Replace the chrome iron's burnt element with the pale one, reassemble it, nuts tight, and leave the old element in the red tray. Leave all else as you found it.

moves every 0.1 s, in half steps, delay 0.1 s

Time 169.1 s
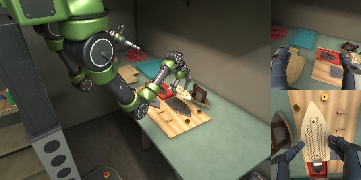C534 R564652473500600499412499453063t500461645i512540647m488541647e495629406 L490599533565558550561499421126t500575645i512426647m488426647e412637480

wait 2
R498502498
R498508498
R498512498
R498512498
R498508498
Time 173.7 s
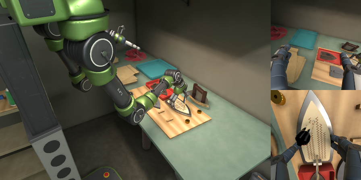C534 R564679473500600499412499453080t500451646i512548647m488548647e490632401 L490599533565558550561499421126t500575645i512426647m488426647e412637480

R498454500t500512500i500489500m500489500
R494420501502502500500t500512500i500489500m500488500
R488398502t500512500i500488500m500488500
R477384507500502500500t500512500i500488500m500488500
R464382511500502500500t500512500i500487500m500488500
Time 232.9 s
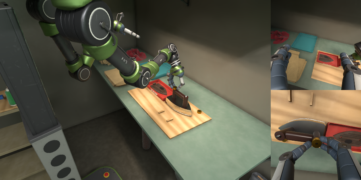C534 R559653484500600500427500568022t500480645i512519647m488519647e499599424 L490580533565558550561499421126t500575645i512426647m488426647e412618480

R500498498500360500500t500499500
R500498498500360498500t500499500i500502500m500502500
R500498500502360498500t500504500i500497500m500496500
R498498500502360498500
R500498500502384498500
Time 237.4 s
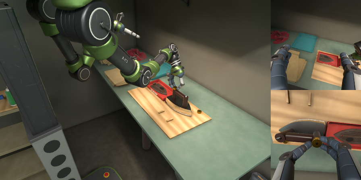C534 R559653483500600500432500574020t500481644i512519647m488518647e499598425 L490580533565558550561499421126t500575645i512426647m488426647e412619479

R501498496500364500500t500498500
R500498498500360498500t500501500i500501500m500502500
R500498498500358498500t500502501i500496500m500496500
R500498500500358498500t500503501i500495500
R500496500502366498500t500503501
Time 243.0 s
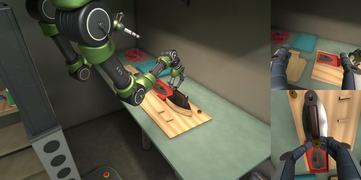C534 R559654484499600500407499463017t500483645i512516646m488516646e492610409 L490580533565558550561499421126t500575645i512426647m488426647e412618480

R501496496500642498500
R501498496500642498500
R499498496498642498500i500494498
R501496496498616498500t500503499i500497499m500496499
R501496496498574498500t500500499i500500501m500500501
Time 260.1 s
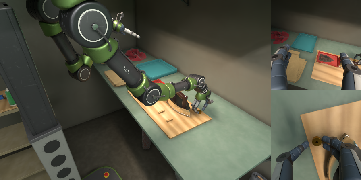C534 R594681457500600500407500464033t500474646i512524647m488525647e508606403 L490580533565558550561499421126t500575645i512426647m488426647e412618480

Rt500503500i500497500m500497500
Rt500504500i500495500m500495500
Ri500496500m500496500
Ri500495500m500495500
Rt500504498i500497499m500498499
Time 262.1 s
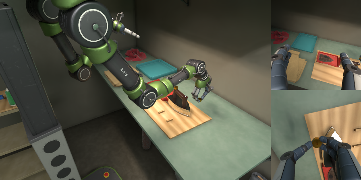C534 R590656458500600500407501463016t500484644i512517646m488516646e503609401 L490580533565558550561499421126t500575645i512426647m488426647e412618480

R408434519500490502500
R414452518500490502500
R433466512500490502500
R461478506
hold
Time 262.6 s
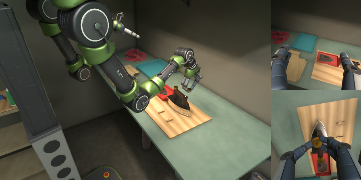C534 R573642461501600500410501457016t500484644i512517646m488516646e495613400 L490580533565558550561499421126t500575645i512426647m488426647e412618480

R494496499
hold
hold
hold
R496518497
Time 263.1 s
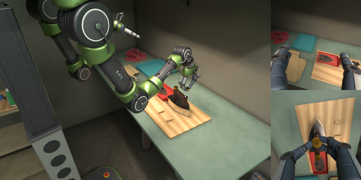C534 R571641462500600500410500456016t500484644i512517646m488516646e494613399 L490580533565558550561499421126t500575645i512426647m488426647e412618480

R494540497
R492550497
R494544497500502500500
R496532497500512500500
R498520498500524500500
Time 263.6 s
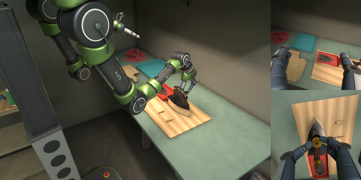C534 R570649462500600500410500456016t500484644i512517646m488516646e492614398 L490580533565558550561499421126t500575645i512426647m488426647e412618480

R498512498500534498500
R498510498500542498500
R498506498500546498500
R498506498500548500500
R498504498500548500500
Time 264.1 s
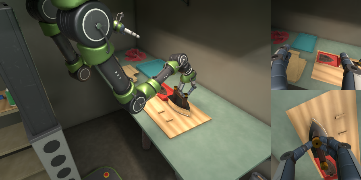C534 R570652461500600500402500482016t500484644i512517646m488516646e492614399 L490580533565558550561499421126t500575645i512426647m488426647e412618480

R498502498500544500500
R498500498500530500500
R498498498500516500500
hold
hold
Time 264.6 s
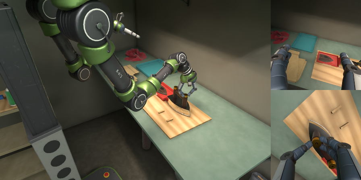C534 R570653461500600500400500506016t500483645i512517646m488515646e493613402 L490580533565558550561499421126t500575645i512426647m488426647e412618480

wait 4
R496500497
hold
hold
R496500497500538500500
R496500497500576500500
R496500497500604500500
R496500497500614500500
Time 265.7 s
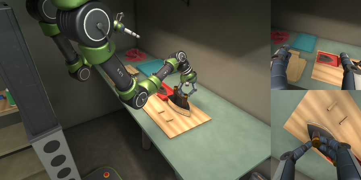C534 R570653461499600500405499531016t500483645i512516646m488515646e494612404 L490580533565558550561499421126t500575645i512426647m488426647e412618480

R496500497498616498500
R496500497498610500500t500509497i500492497m500495498
R496500497498580500500t500503499i500497499m500498499
R496500497498538500500t500499500i500501500m500501500
R496500497500474500500t500498500i500502500m500502500
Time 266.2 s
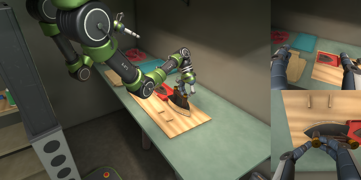C534 R570653461500600500449500586017t500482645i512516646m488515646e502605413 L490580533565558550561499421126t500575645i512426647m488426647e412618479

R498500500500418500500t500497500i500504500m500504500
R498500500500382500500
R500498498500368500500i500502500
R500496498500364498500
R500496498500362498500t500503500i500497501m500498501
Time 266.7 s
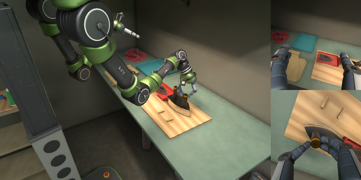C534 R570653461499600500408499538024t500478645i512520646m488519646e496610407 L490580533565558550561499421126t500575645i512426647m488426647e412619480

R500498500500362498500t500504501m500497501
R500498500500372498500t500499500i500496500
R500496500503410496500t500501500i500499500m500500499
R500496498502460498500t500505498i500497499m500498499
R500498498502526498500t500510496i500493497m500494497
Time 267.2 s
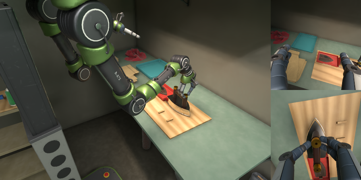C534 R570653462499600499410499457021t500479646i512518647m488517646e491614397 L490580533565558550561499421126t500575645i512426647m488426647e412618480

R501500496500582500500m500494498
R499500496500616500500t500506498i500494498m500496499
R499498496500632500500t500506498
R499498496500636498500t500507498
R499498496498638498500t500509497i500494498m500495499
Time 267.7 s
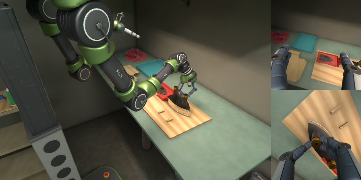C534 R570653461499600500401499517017t500482644i512517646m488515645e493613402 L490580533565558550561499421126t500575645i512426647m488426647e412618480

R497498495498638498500t500510496i500492497m500494498
R497498495498630500500t500506498i500495499m500497499
R496498497498592500500t500502500i500499500m500499500
R496496497498544500500t500499500i500501500m500501500
R496498497498474500500t500498500i500502500m500502500
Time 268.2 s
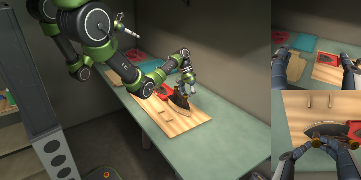C534 R570653461500600500449500586018t500481645i512517646m488515646e501605412 L490580533565558550561499421126t500575645i512426647m488426647e412618479

R498498500500418500500t500498500i500503500m500503500
R498498500500382500500i500502500
R500498500500368500500t500499500
R500498498500364498500
R502498500500362498500t500499501i500496501m500498501
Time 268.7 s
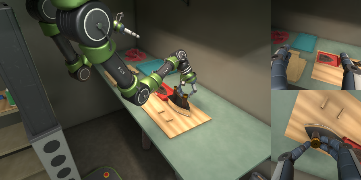C534 R570653461499600500408499538024t500478645i512520646m488518646e496610407 L490580533565558550561499421126t500575645i512426647m488426647e412619479

R500498500500362498500m500497501
R500496500502370498500i500495500
R500496498503408496500t500504499i500497499m500498499
Rt500509497i500494497m500495498
Rt500513495i500490496m500492497
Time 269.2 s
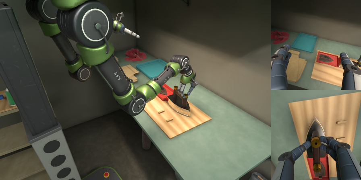C534 R570653462500600500411500454020t500479645i512518647m488515646e491615397 L490580533565558550561499421126t500575645i512426647m488426647e412618480

R500498498500496500500t500512496i500489496m500492497
Rt500507498i500492497m500495498
hold
R500498498500524500500i500491497
R501498496500566500500t500508498i500490497m500494498
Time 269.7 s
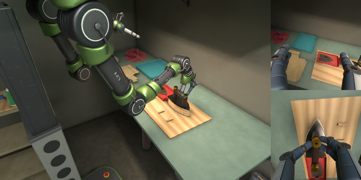C534 R570653462500600500413500451017t500482644i512518647m488514646e491615397 L490580533565558550561499421126t500575645i512426647m488426647e412618480

R501498494500606500500t500509497i500489496m500492497
R501498494500628500500t500507498i500492497m500495498
R501498494500634498500
R499498494500636498500
R499498494498638498500
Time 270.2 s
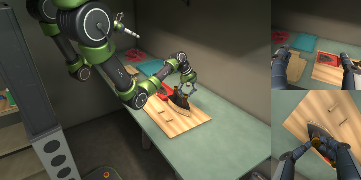C534 R570653461499600500401499517017t500482645i512517647m488514646e494612403 L490580533565558550561499421126t500575645i512426647m488426647e412618480

R499498496498638500500
R497496495498614500500t500504499i500496499m500498499
R497496495498570500500t500501500i500500501m500500501
R499496496498508500500t500498500i500501500m500501500
R498498498500444500500t500497500i500502500m500502500
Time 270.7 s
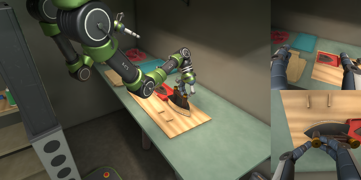C534 R570653461500600500451500587019t500481645i512518647m488516646e502604413 L490580533565558550561499421126t500575645i512426647m488426647e412619479

R498498498500396500500t500497500i500503499m500503499
R498498498500372500500
R500498498500364498500t500499500
R500498500500362498500m500503501
R500498500500364498500t500504500i500495500m500498501 L500500498
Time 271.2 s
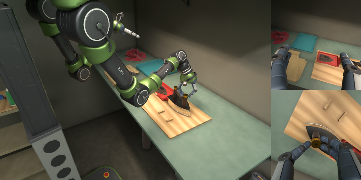C534 R570653461499600500404499528025t500478645i512521647m488519645e495610406 L490580533565558550561499421126t500575645i512426647m488426647e412619479

R500498500502364498500i500495500
R500498500502388498500i500495500m500496500
R500498498502430498500t500501500i500500499m500499500
R500496498500492498500t500505498i500497498m500497498
R501498496500556500500t500509497i500492497m500494498
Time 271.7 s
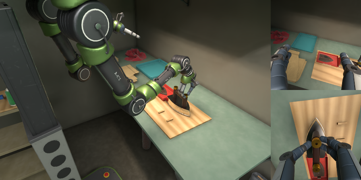C534 R570653461500600500412500453020t500481645i512519647m488517646e491615397 L490580533565558550561499421126t500575645i512426647m488426647e412619479

R498498498500602500500t500509496
R498498498500626498500t500507498i500494499
R498498498500636498500
R499498496500638498500t500508497i500493498m500494498
R499498496498638498500t500510497m500493498
